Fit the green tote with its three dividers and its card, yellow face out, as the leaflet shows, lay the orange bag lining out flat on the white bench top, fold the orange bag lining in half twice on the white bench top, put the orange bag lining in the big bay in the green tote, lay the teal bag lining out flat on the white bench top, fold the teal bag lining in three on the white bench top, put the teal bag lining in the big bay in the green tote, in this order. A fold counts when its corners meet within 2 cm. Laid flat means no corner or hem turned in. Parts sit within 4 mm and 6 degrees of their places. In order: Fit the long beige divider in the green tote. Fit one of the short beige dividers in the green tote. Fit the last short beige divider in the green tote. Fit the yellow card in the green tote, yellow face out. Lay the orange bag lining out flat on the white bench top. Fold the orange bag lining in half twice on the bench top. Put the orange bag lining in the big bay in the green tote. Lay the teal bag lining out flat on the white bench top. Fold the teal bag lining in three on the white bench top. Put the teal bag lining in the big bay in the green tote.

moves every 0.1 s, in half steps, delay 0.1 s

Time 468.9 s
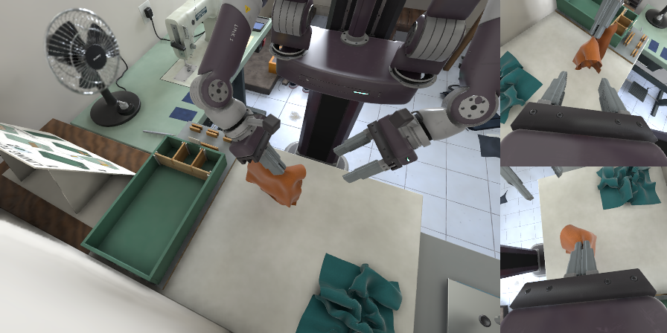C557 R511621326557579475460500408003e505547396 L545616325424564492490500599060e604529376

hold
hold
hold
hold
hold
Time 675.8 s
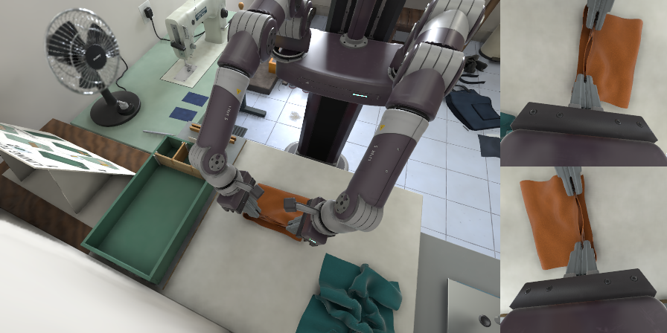C557 R496660314541590483460500408004e498574379 L520659304460590518540500592003e576575345

R495504491498500501520 L497504490499500498520
R495500488 L495500488497500500500
R494500484497502503500 L494500484
R492500478494502502500 L492502478494500502500
R489498475490500503500 L489498475491500505500
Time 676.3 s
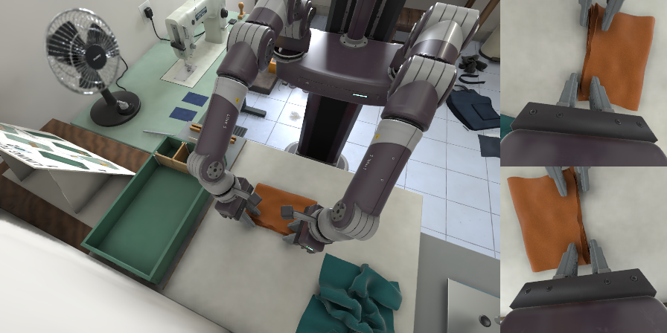C557 R494661311539590481459499409026e498578377 L518660300460590517540501592026e575579343

R493484482490500503500 L493484485490500506500
R502468499493500504506 L500468497491500505506
R513464525 L512464524496500501500
R523470549502500499512 L523472549502500499508
R530478566506500498500 L531478568506500498500
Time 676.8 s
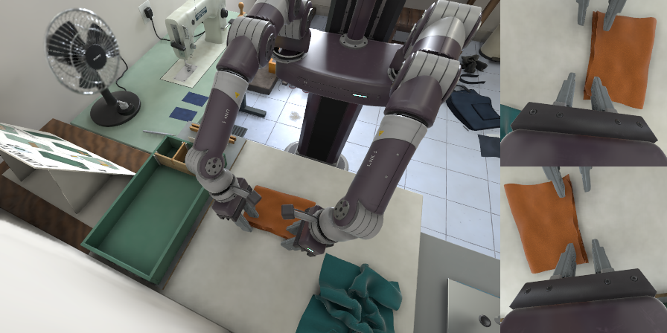C557 R494656311537590476460493409040e499570381 L518655300457590511540508591041e577571347

R535482575509500498508 L535484575507500496508
R536484580509498498500 L536486580509500495500
R535484575509498495500 L535488575509500495500
R523490549 L523492549
R508496519504500499500 L511496519
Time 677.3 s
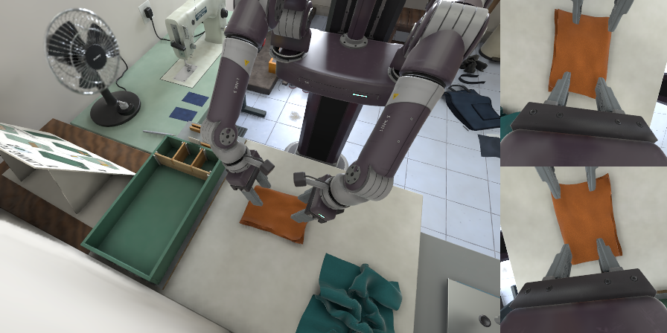C557 R503652329540590481460499409048e503557389 L527652319459590516539502592048e581558356

hold
hold
hold
hold
hold
